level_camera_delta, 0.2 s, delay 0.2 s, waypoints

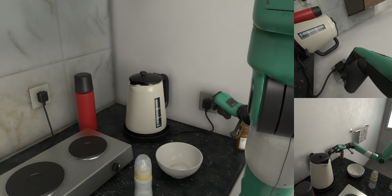R 310 500 1058, -7 58 81, -54 -71 46, 0, tips 29 54 100, 26 59 153, 9 54 93. Camera 648, 0 39 92, 100 1 0

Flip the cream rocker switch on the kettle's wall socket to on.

R509500512500500500500t501502500i500501500m500500500
